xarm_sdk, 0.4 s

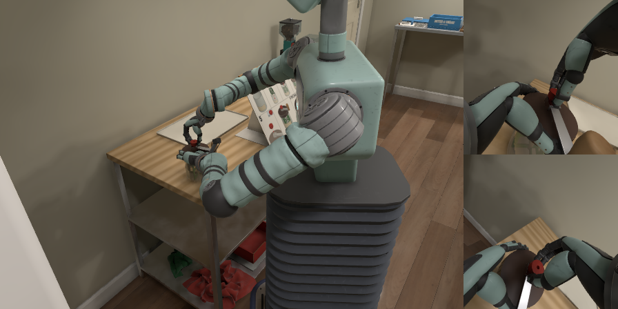R 426 -207 148, 0 0 -100, 85 -52 0, 23, tips 12 21 104, 20 56 105, 5 57 105. L 426 -201 104, 0 -93 -37, -100 0 -1, 81, tips 13 17 100, 19 -92 102, 4 -92 104. Base. Camera 185 883 779, 8 -84 -53, -100 -7 -4
right.set_servo_cartesian([426.3, -207.1, 148.2, 179.9, -0.2, 58.7])
right.set_gripper_position(245)
right.move_thumb(12.3, 20.7, 104.4)
right.move_index(19.7, 56.4, 105.3)
right.move_middle(5.3, 56.6, 105.0)
left.set_servo_cartesian([426.0, -200.8, 104.1, -178.9, -68.1, -91.1])
left.set_gripper_position(850)
left.move_thumb(12.9, 16.9, 99.6)
left.move_index(18.6, -92.2, 101.7)
left.move_middle(4.5, -91.7, 104.5)
base.move(0.0, 0.0, 0.0)

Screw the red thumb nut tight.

right.set_servo_cartesian([426.5, -207.7, 147.8, 180.0, -0.2, 76.8])
right.set_gripper_position(336)
right.move_thumb(12.3, 16.4, 104.4)
right.move_index(19.7, 60.8, 105.3)
right.move_middle(5.3, 61.1, 105.0)
left.set_servo_cartesian([425.8, -201.1, 103.3, -180.3, -68.1, -89.7])
left.move_thumb(11.7, 11.7, 101.2)
left.move_index(16.0, -79.1, 105.4)
left.move_middle(3.8, -82.7, 105.5)
base.move(0.0, -0.1, 0.0)
